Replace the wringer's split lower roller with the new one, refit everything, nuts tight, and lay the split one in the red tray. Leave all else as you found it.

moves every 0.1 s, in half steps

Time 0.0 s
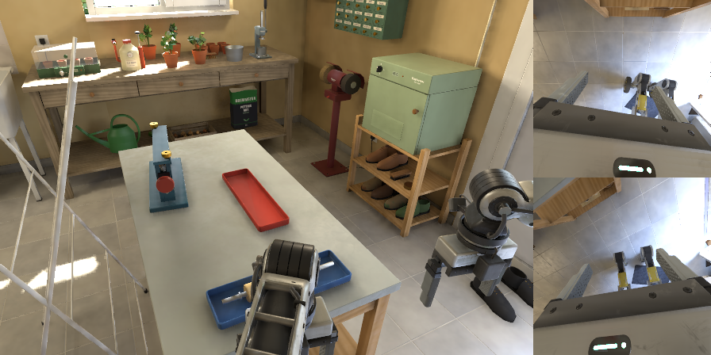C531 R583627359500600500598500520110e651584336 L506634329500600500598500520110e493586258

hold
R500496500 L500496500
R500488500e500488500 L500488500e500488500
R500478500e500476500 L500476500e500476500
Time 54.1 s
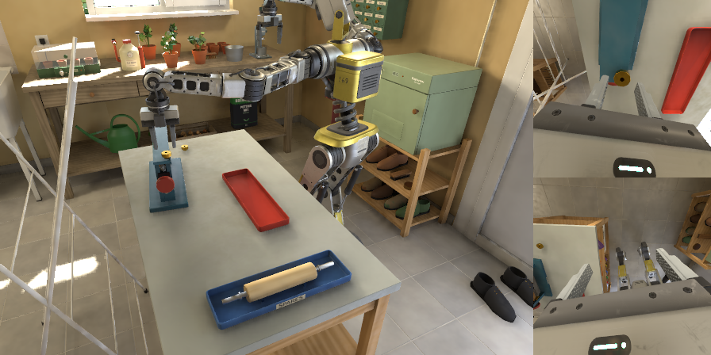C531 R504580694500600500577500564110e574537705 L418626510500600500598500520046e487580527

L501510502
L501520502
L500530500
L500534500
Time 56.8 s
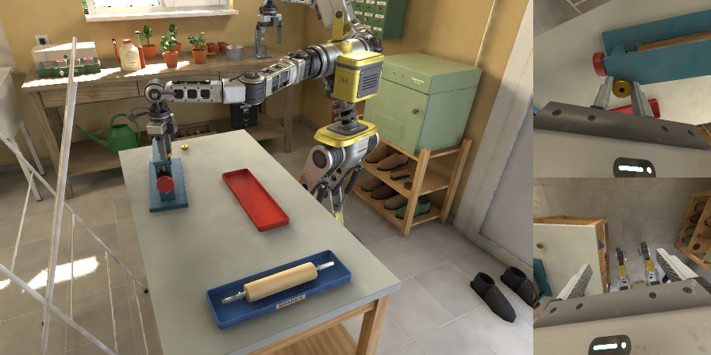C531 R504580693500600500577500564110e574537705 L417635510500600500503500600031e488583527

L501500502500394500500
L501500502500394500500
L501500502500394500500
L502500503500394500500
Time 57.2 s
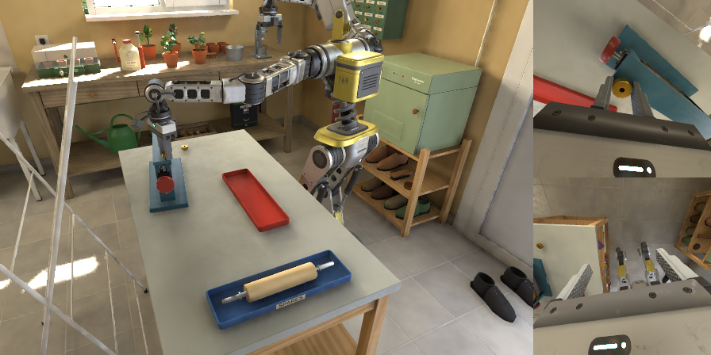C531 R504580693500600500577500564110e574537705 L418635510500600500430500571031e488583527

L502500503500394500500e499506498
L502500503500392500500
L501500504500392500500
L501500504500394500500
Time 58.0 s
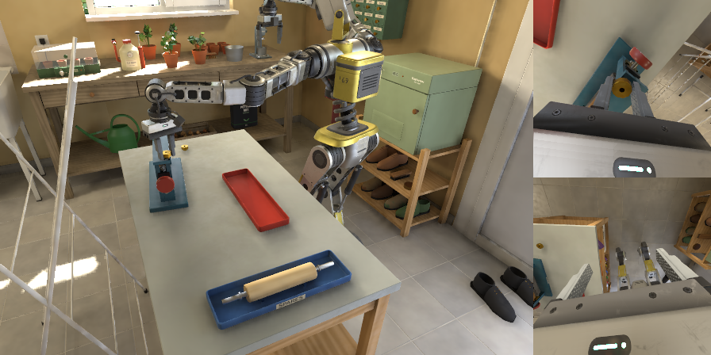C531 R504580694500600500577500564110e574537705 L418635510500600500432500426031e488584527

L498500504500394500500
L498500504500400500500
L498500504500438500500
L498500501500478500500
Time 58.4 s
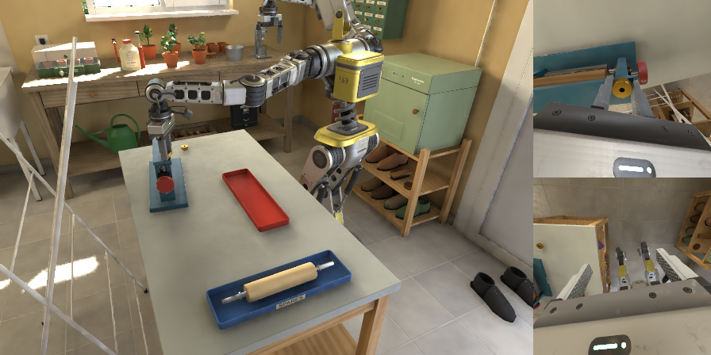C531 R504580693500600500577500564110e574537705 L418635510500600500493500400031e488585527

hold
hold
L497500502500500500511
L497500502500506500500
L498500501500544500500
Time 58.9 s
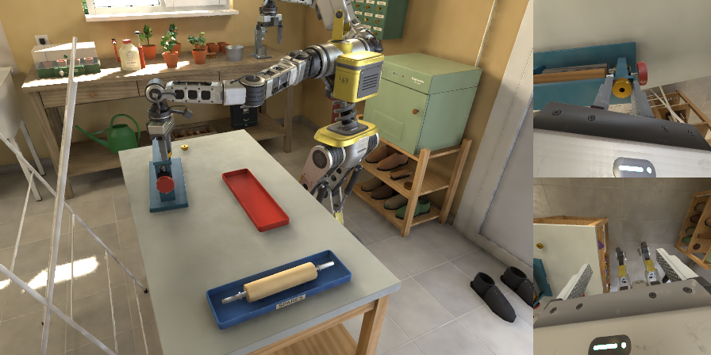C531 R504580694500600500577500564110e574537705 L418635510500600500493500400031e488585527

L498500501500586500500e498504501
L498500501500606500500
L498500501500610500500
L500500500500610500500
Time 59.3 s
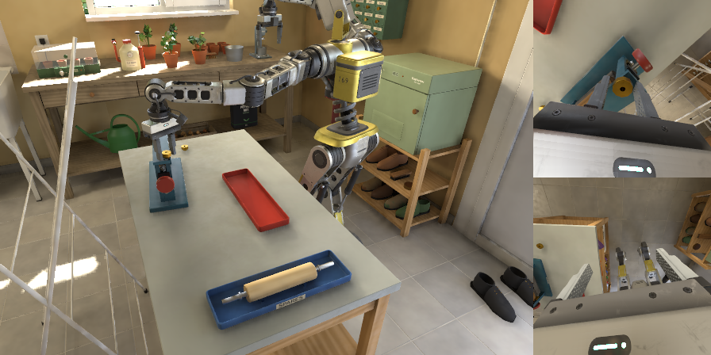C531 R504580694500600500577500564110e574537705 L418635510500600500429500430042e488585527

L500500500500610500500
L500500500500608500500
L502500499500608500500
L502500499500608500500
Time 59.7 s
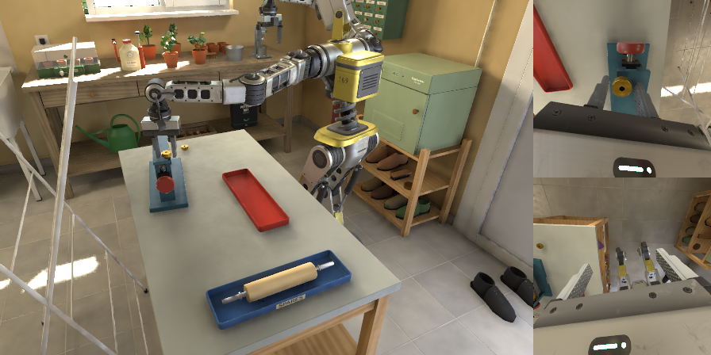C531 R504580694500600500577500564110e574537705 L418635510500600500400500504042e488584526

L500500500500608500500
L498500501500610500500
L500500500500610500500e500504500
L500500500500608500500
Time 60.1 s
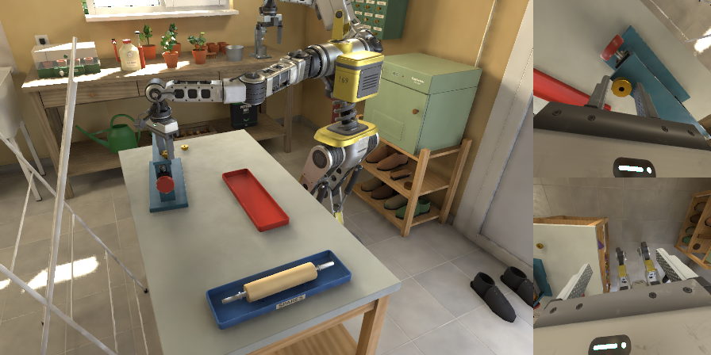C531 R504580694500600500577500564110e574537705 L418635510500600500436500576042e488583526

L500500500500608500500
L500500500499610498500
L500500500499610498500
L500500500500608500500
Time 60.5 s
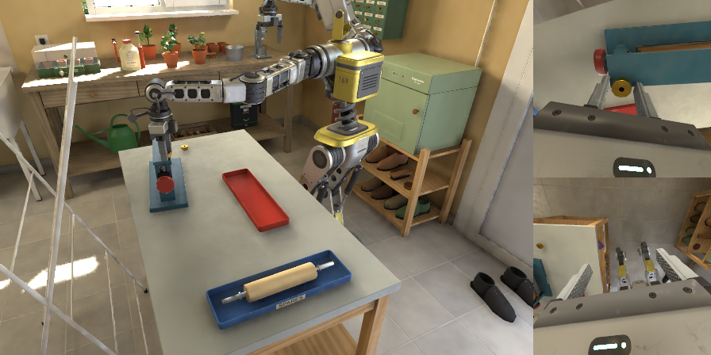C531 R504580694500600500577500564110e574537705 L418635510500600499513501599042e488583526

L500500500500608500500
L500500500500608500500
L498500501500608500500
L500500500500608500500e500502500
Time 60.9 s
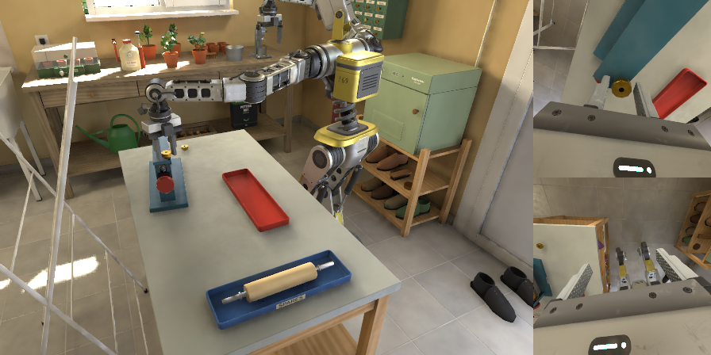C531 R504580694500600500577500564110e574537705 L418635510500600500581500559042e488582526

L500500500500610500500
L500500500500610500500
L500500500500608500500
L500500500500608500500
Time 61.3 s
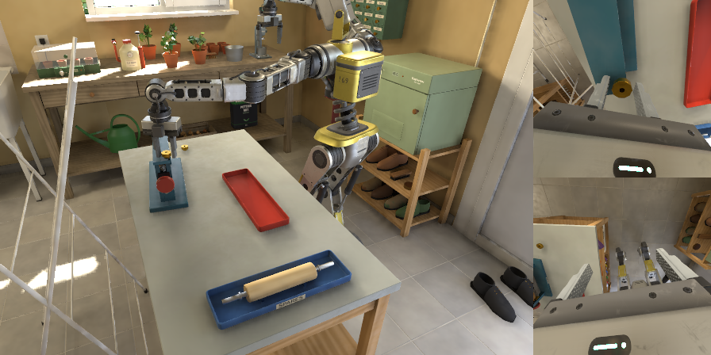C531 R504580694500600500577500564110e574537705 L418635510500600500598500480042e488582526

L500500500500608500500
L500500500500608500500
L500500500500602500460e498506501
L500500500500566500460
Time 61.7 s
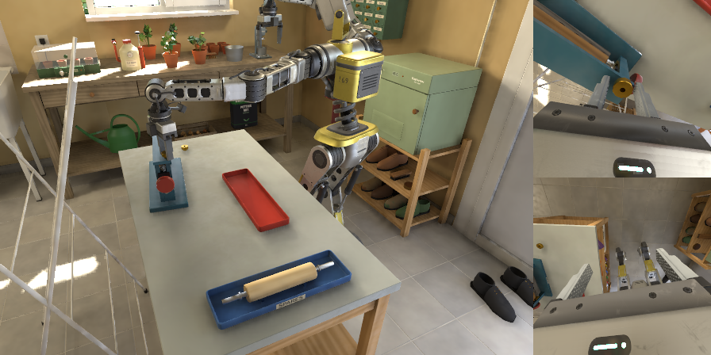C531 R504580694500600500577500564110e574537705 L418635510500600500554500416037e488582526

L500500500500518500463
L498500501500460500500
L498500501500414500500
L498500501500394500500
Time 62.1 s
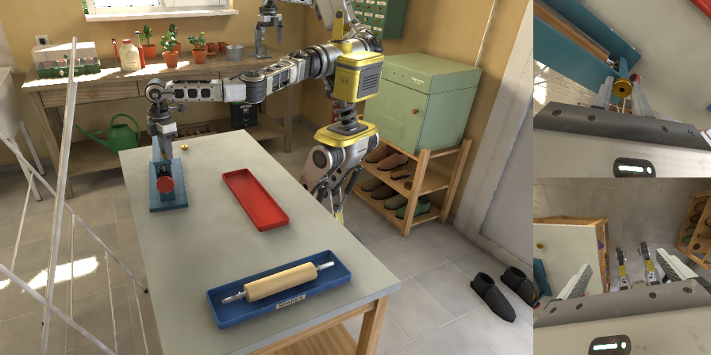C531 R504580694500600500577500564110e574537705 L418635510500600500571500430030e488582526

L498500501500390500500
L498500501500392500500
L500500500500392500500
L500500500500392500500
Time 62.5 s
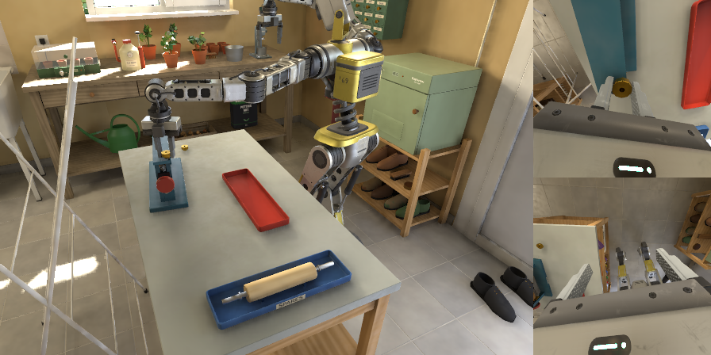C531 R504580694500600500577500564110e574537705 L418635510500600500600500504030e488582526

L500500500500390500500e503506500
L500500500500390500500
L500500500500392500500
L500500500500392500500
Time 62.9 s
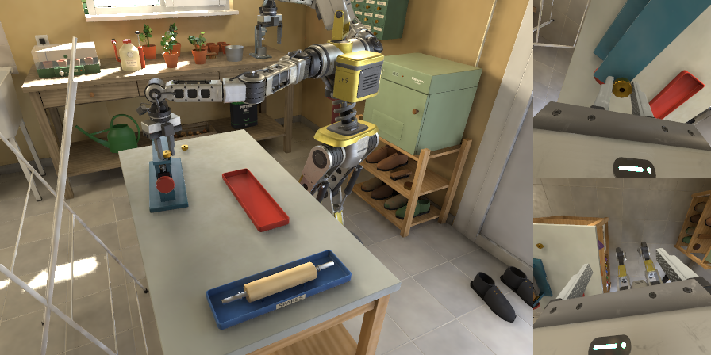C531 R504580694500600500577500564110e574537705 L418635510500600500565500576030e488582526

L501500502500390500500
L501500502500390500500
L501500502500392500500e500508500
L501500502500392500500
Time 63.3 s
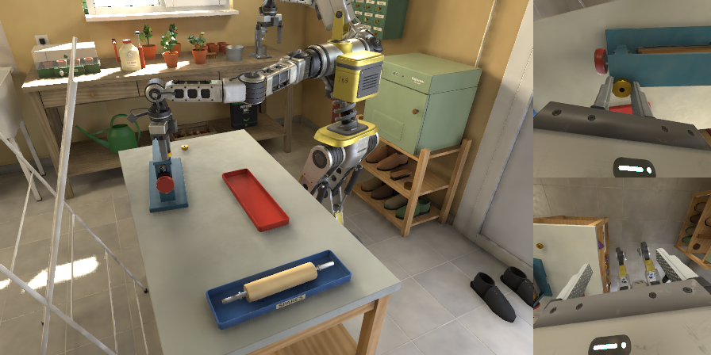C531 R504580693500600500577500564110e574537705 L418634510500600500488500599030e488583526

L501500502499392498500
L501500502499390498500
L501498502500390500500
L501498502500392500500
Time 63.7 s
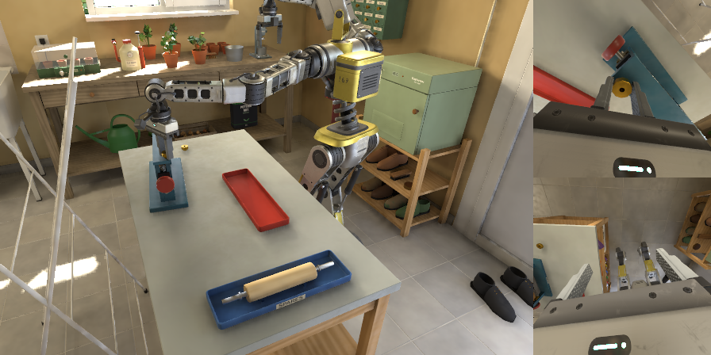C531 R504580693500600500577500564110e574536705 L418634510500600500419500558030e488583526

L501498502500392500500
L500498503500392500500
L500498503500392500500e501508502
L500498503500390500500
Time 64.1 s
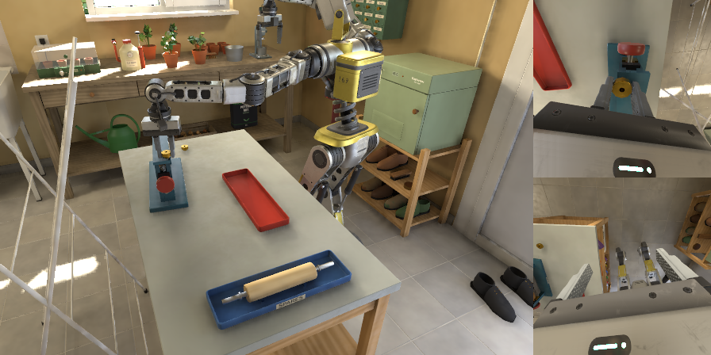C531 R504580693500600500577500564110e574537705 L418634510500600500402500481030e488584527

L500498503500390500500
L500498503500392500500
L500498503500392500500
L500498503500392500500
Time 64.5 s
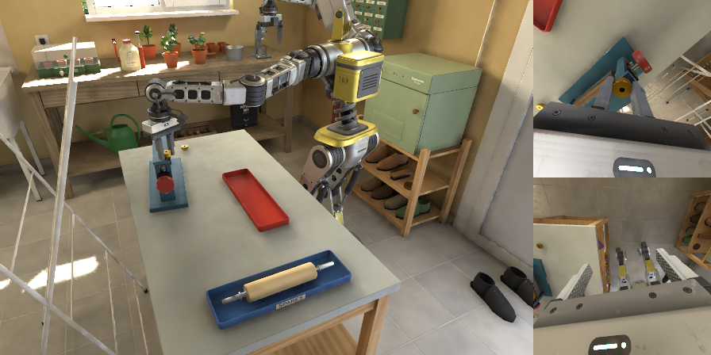C531 R504580693500600500577500564110e574537705 L418634510500600500448500415030e488584527

L500498503500398500500
L500498503500436500500
hold
hold
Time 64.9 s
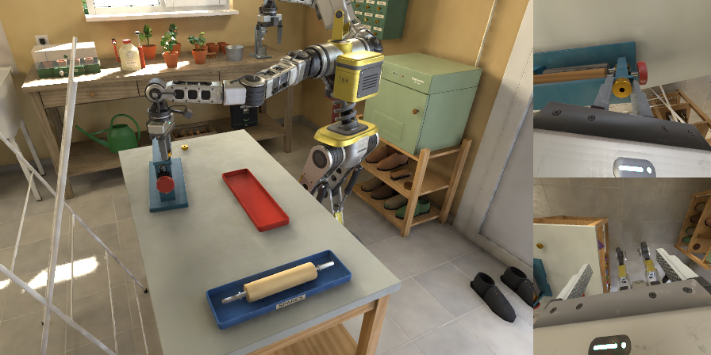C531 R504580693500600500577500564110e574537705 L418634510500600500494500400030e488585526

hold
L498500501500498500512
L498500501500504500500
L498500501500544500500
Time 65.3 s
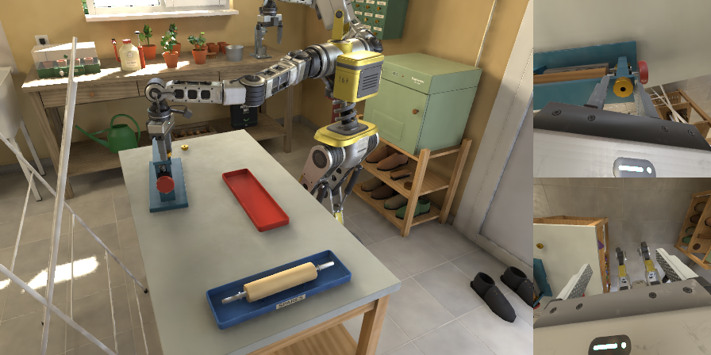C531 R504580694500600500577500564110e574536705 L418634510500600500489500401042e488584527

L500500500500586500500e496504501
L502500499500606500500
L502500499500608500500
L500500500500608500500
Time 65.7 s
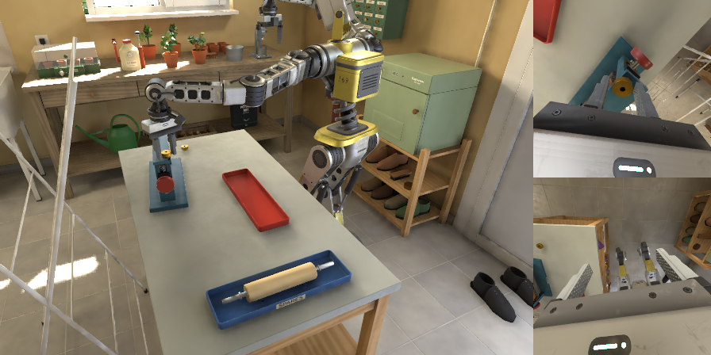C531 R504580694500600500577500564110e574536705 L418634510500600500422500437042e488585527

L500500500500608500500
L500500500500610500500
L500500500500610500500
L500500500500608500500
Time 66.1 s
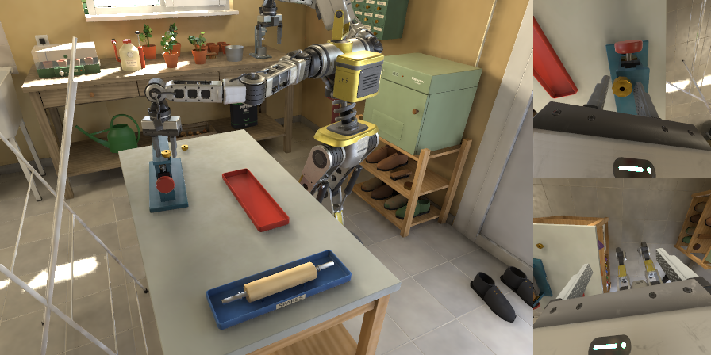C531 R504580694500600500577500564110e574536705 L418634510500600500401500515042e488583526

L500500500500608500500
L500500500500608500500
L500500500500608500500e500502500
L500500500500610500500
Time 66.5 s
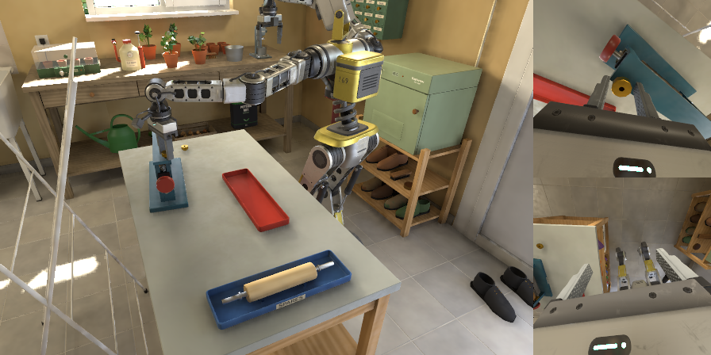C531 R504580694500600500577500564110e574537705 L418634510500600500444500583042e488583526

L500498500500610500500
L500498500500608500500
L500500500500608500500
L500502500500608500500
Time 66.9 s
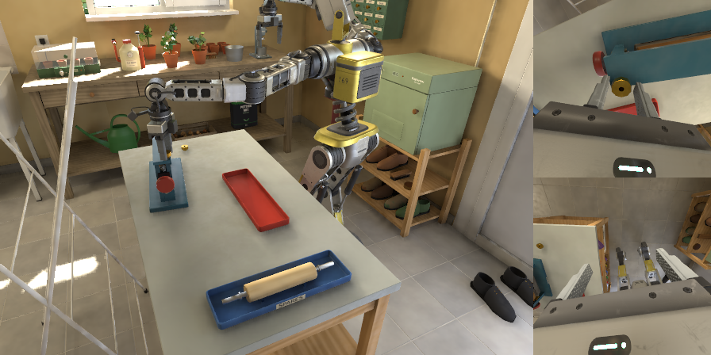C531 R504580694500600500577500564110e574537705 L418634510500600500522500597042e488582526

L500500500500608500500
L500500500498610501500
L500500500498610501500e502504499
L500500500500608500500
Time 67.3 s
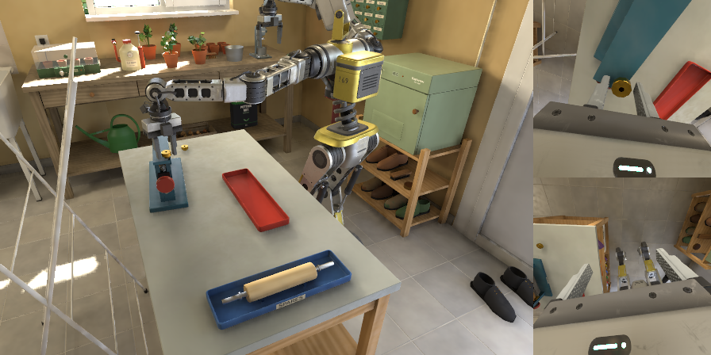C531 R504580694500600500577500564110e574537705 L418634510499600500587501550042e488582526

L500500500500608500500
L500500500500608500500
L500500500500608500500
L500500500500610500500
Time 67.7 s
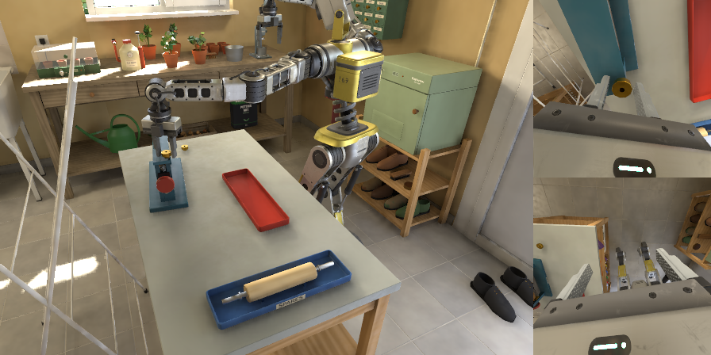C531 R504580694500600500577500564110e574537705 L418634510500600500596500470042e488582526

L500500500500610500500
L500500500500608500500
L500500500500600500460
L500500500500564500460
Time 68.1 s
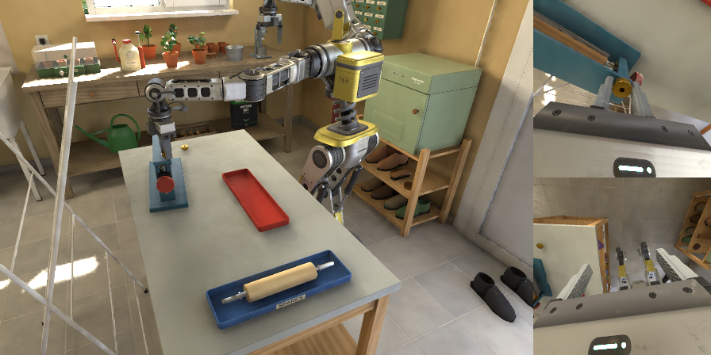C531 R504580694500600500577500564110e574537705 L418634510500600500549500413031e488581526

L498500501500518500469e501506502
L498500501500462500500
L498500501498416501500
L498500501498394501500
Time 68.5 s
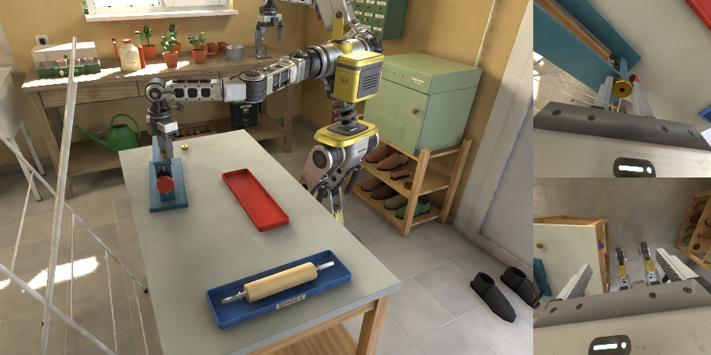C531 R504580694500600500577500564110e574537705 L418634510500600500577500437031e488582526

L498500501500390500500
L498500501500390500500
L500500500500390500500
L500500500500390500500e498508501
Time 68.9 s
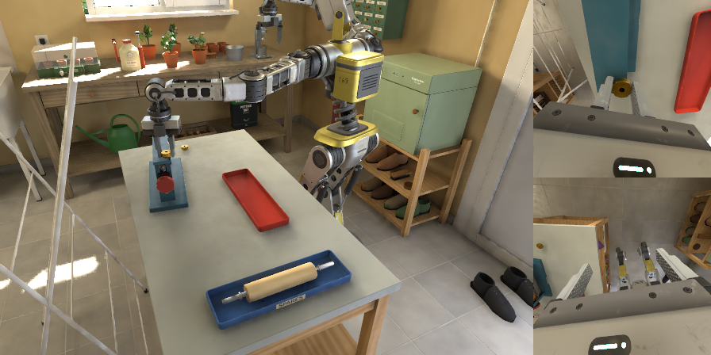C531 R504580694500600500577500564110e574537705 L418634510500600500599500515031e488581526

L500500500500392500500
L500500500500392500500
L500500500500390500500
L500500500500390500500
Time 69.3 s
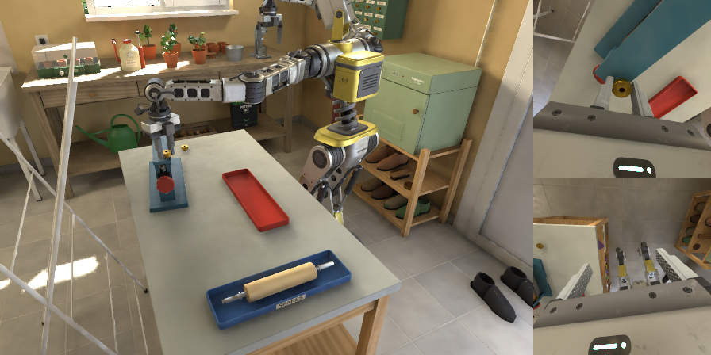C531 R504580694500600500577500564110e574537705 L417634510500600500556500583031e488582526

L501500502500392500500
L501500502500392500500
L503500500500392500500
L501500502500390500500e503510500
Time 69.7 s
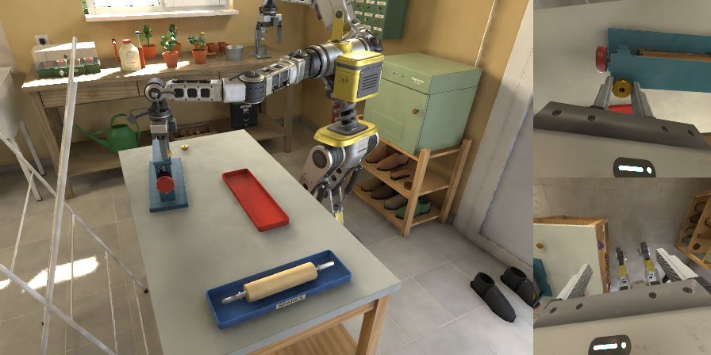C531 R504580693500600500577500564110e574537705 L417634510500600500478500598031e488582526

L501500502500390500500
L502500503500392500500
L502500503500392500500
L502500503500392500500
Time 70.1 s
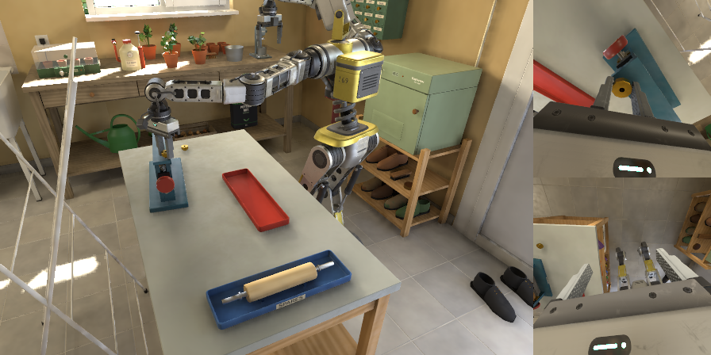C531 R504580693500600500577500564110e574537705 L418634510500600499413500550031e488583526

L502500503502392499500
L501500504502390499500
L501500504502390499500
L501500504500392500500
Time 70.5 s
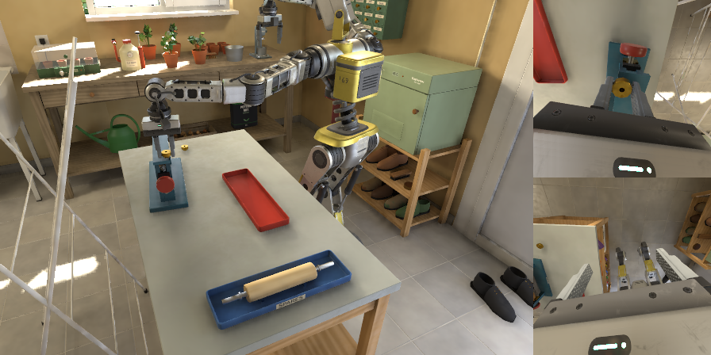C531 R504580693500600500577500564110e574537705 L418634510500600500405500470031e488583527

L501500504500392500500e500508500
L500500503502392499500
L498500504500392500500
L498500504500392500500
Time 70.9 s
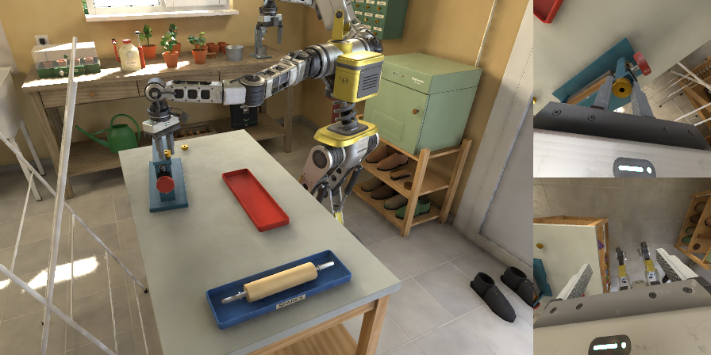C531 R504580694500600500577500564110e574537705 L418634510501600500457500410031e488584527

L498500504501398502500
L498500504501436502500
hold
hold
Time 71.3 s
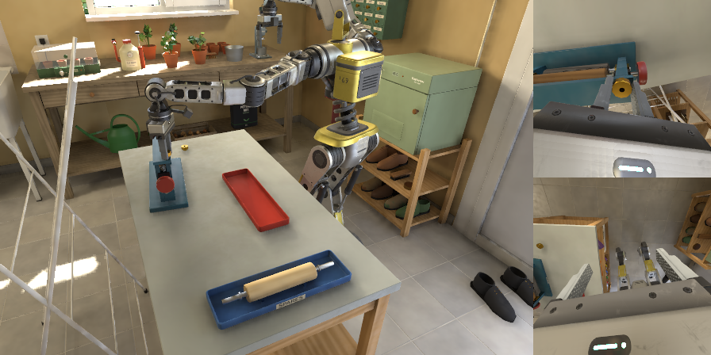C531 R504580693500600500577500564110e574537705 L418634510500600500494500400031e488585527

hold
L497500502500498500511
L497500502500504500500
L498500501501544502500
L502500499501586502500
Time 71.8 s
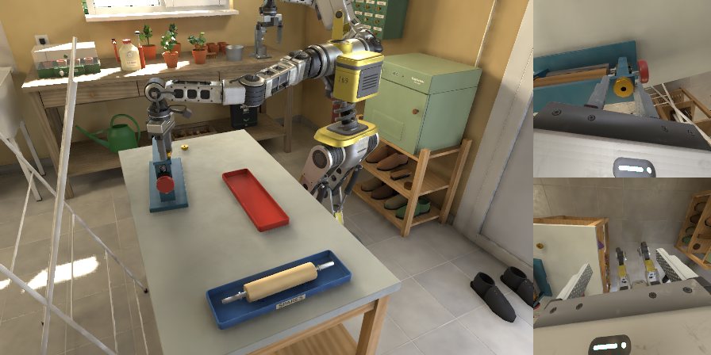C531 R504580694500600500577500564110e574537705 L418634510500600500481500402042e488584527

L502500499500606500500
L500500500500610500500e498502501
L498500501500608500500
L500500500500608500500
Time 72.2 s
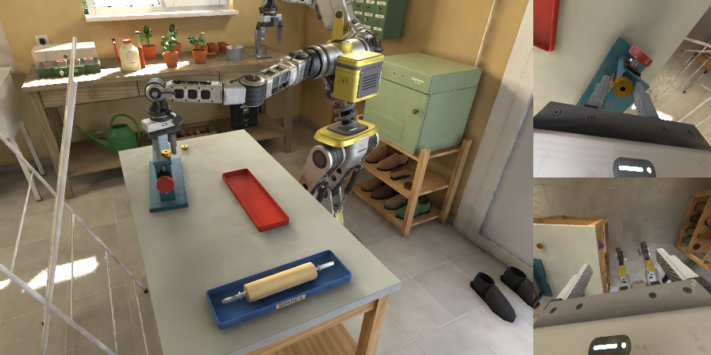C531 R504580694500600500577500564110e574537705 L418634510500600500416500446042e488584527

L500500500500610500500
L500500500500608500500
L500500500500608500500
L500500500500610500500
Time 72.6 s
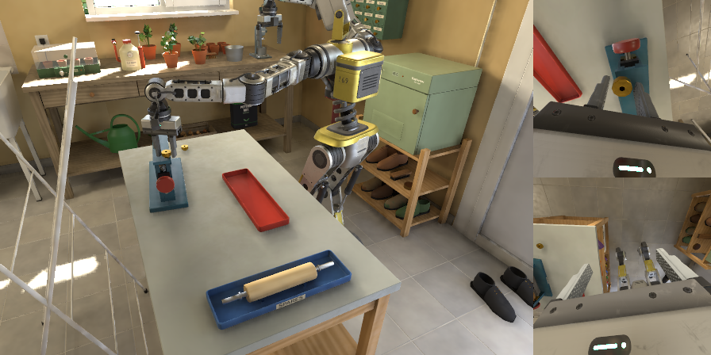C531 R504580694500600500577500564110e574537705 L418634510500600500403500525042e488583526

L500500500500608500500
L500500500500608500500
L500500500500608500500e503504500
L500500500500608500500
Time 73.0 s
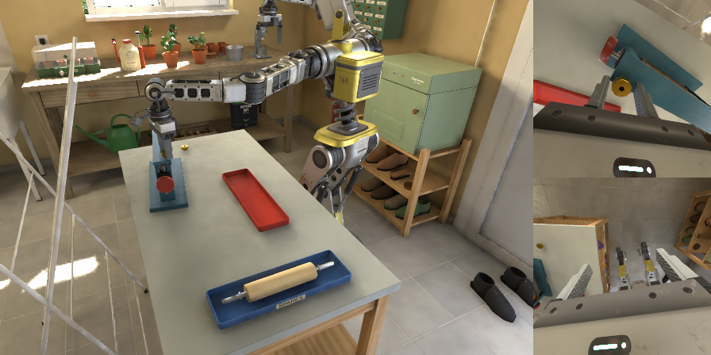C531 R504580694500600500577500564110e574537705 L418634510500600500452500588042e488583526

L500500500500610500500
L500500500500610500500
L500500500500608500500
L499500498500608500500
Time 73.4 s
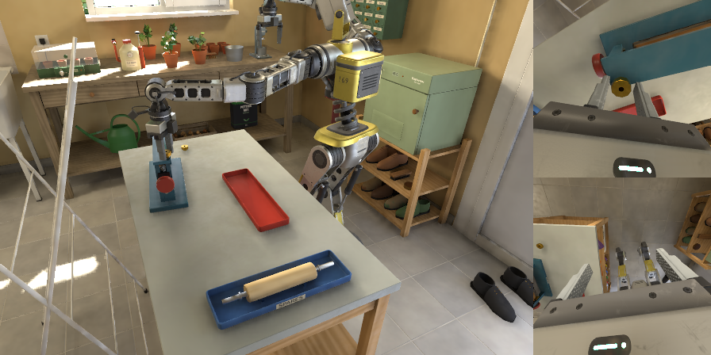C531 R504580694500600500577500564110e574537705 L418634510500600500532500595042e488582526

L500500500500608500500
L500500500500610500500
L500500500500610500500
L500500500500608500500e498506501
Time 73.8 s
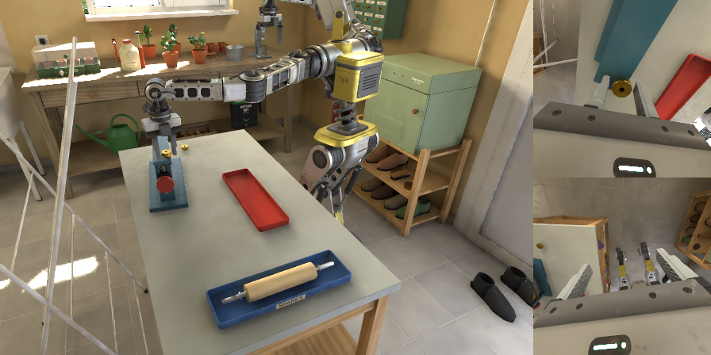C531 R504580694500600500577500564110e574537705 L418634510500600500591500540042e488581526

L500500500498608501500
L500500500500608500500
L500500500500608500500
L500500500500610500500
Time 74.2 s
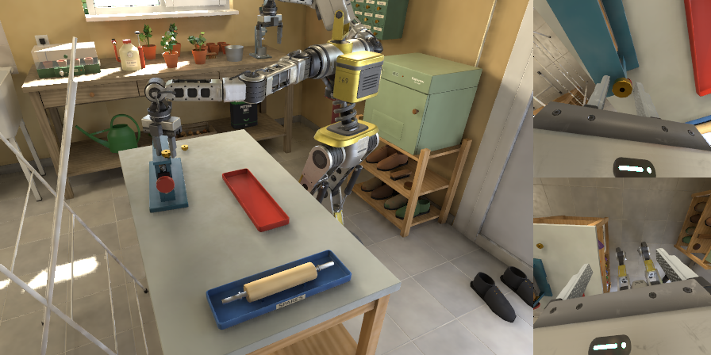C531 R504580694500600500577500564110e574537705 L418634510500600500592500461042e488582526

L500500500500610500500
L500500500500602500460
L500500500500564500460
L500500500500518500463
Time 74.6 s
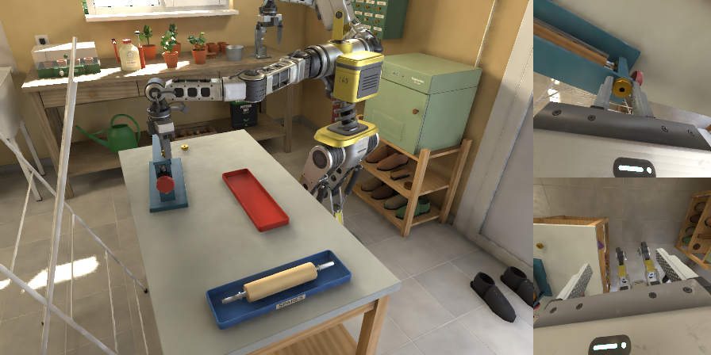C531 R504580694500600500577500564110e574537705 L418634510500600500546500411031e488581526

L498500501501460502500
L498500501501414502500
L498500501500394500500
L498498501500392500500e501506502
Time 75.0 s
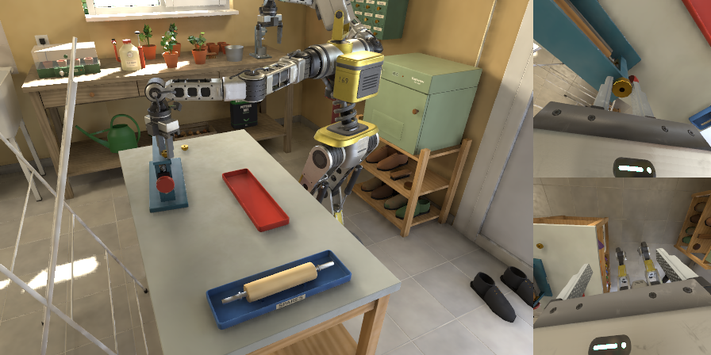C531 R504580694500600500577500564110e574537705 L418634510500600500584500446031e488581526

L498498501500392500500
L500498500500390500500
L500498500500390500500
L500498500500392500500
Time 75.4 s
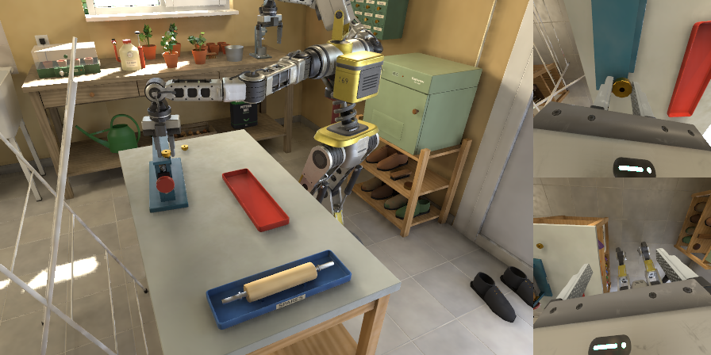C531 R504580694500600500577500564110e574537705 L418634510500600500597500525031e488582526

L500498500500392500500
L500498500500390500500
L500498500500390500500e501508502
L501498502500392500500
